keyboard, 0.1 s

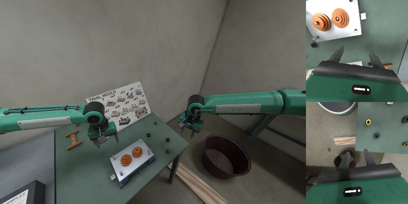R 190 483 355, 1 100 0, -79 0 61, 44. L -233 485 303, 0 100 -1, -95 0 -31, 81. Base. Camera 639, 0 59 81, 100 0 0

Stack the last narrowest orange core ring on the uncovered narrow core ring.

L> a23 f6 w12 q3
